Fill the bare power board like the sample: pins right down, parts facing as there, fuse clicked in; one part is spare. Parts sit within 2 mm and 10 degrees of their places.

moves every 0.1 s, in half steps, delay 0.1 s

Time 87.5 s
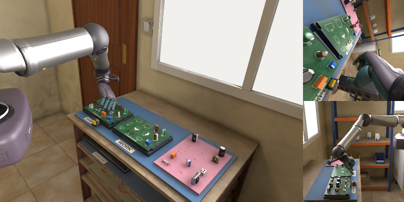C527 R446625464468588463575500434031t515515624i515579625m506543574r490540566l479539560e452534424

R446556529
R477558511e470558514
R494540501
R498518498502500498500
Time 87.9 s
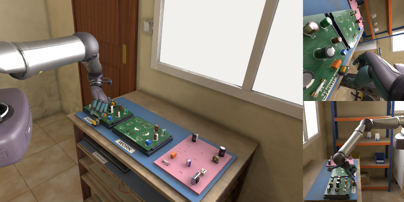C527 R440633468468587463575500434031t515515624i515579625m506543574r490540566l479539560e445542428

hold
hold
hold
R498514498
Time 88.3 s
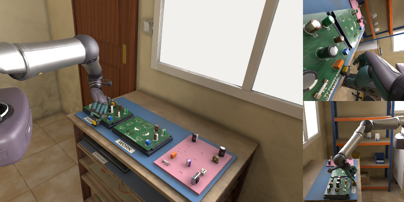C527 R440634468469588464575500434031t515515624i515579625m506543574r490540566l479539560e445542428

R497526497500498500500
R497532495
R497528495
hold
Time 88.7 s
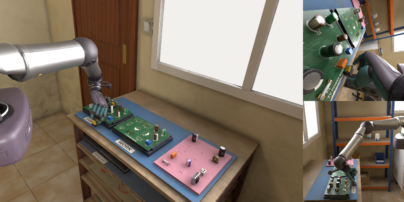C527 R439638468469588463576500435031t515515624i515579625m506543574r490540566l479539560e443545428

hold
hold
hold
Rt500505500i500495500
hold
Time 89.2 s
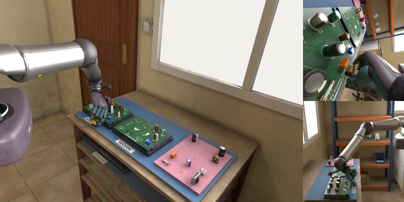C527 R439639468469588464576500435029t515516624i515578625m506543574r490540566l479539560e443546428

Ri500495500
Rt500504500i500495500
Ri500495500
Rt500503500i500495500
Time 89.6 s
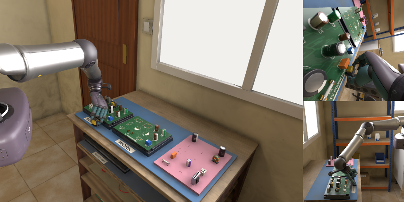C527 R439639468469588464576500435021t515521624i515571625m506543574r490540566l479539560e443546428

Rt500504500i500495500
Rt500502500i500498500
Rt501506499i501494499m500500499r500500499l500500498
Rt501510498i501490497m500500497r500500497
Rt501511498i501489497l501500497
R498486498500498500500t501512497i501488497m500500497r500500497
R498474498500492500500m500500497r500500497l501501497
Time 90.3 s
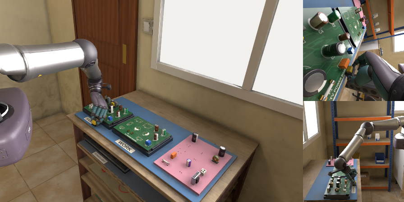C527 R439639468469588464576500435018t515523624i515569625m506543571r490540563l479539557e443546428

R500460498500480500500m500500497r500500497
R502456498500466500500m500500497r500500497l500500498
R504454499500456500500m500500497r500500497l500500498
R509456498500450500500e505446495
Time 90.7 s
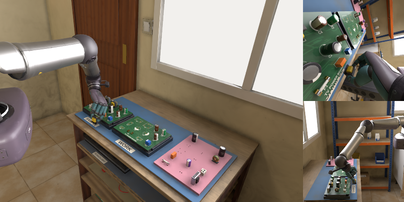C527 R440634468473588460583500444018t515523624i515569625m506543567r490540560l479540554e444539428

R515458497500450500500t500512498m500500497r500501498l500501498e510452494
R519462496500448500500
R526466495500450500500
R528470496500448500500m500501499r499501499l500501499
